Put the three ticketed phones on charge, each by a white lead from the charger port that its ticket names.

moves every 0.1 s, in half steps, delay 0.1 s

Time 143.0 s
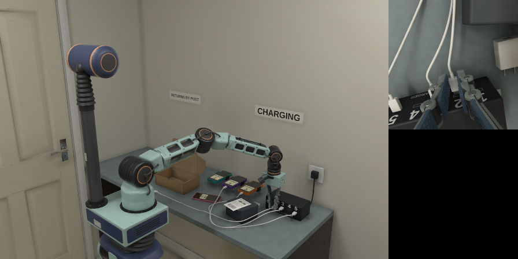C517 R598716650506600507427499568015e510628635

hold
R511498512503500494500
R500500500502500496500e487492515
R497498497
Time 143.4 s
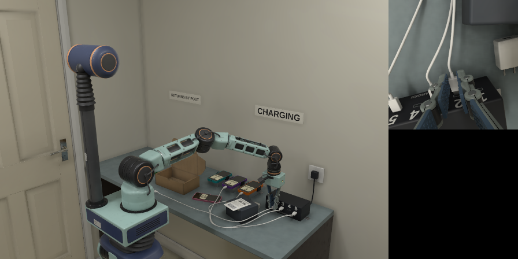C517 R598717650506600507427500569015e509627637

R497498497
R501498499
R504500502
R504500504
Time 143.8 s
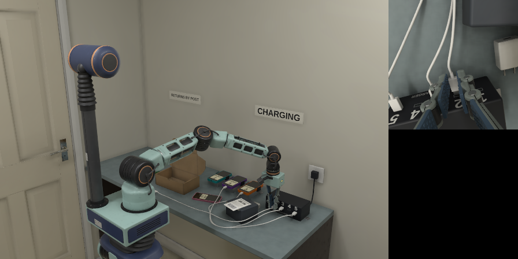C517 R598716650508599508427500569015e508626637

R505500506
R508500509
R510500510501500499500
R511500512503500497500
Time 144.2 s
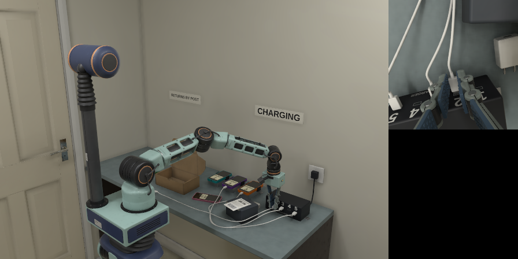C517 R599716651507599508427500569015e509627637

R514500515504500496500
R515500516
R515498516506500495500
R515500516
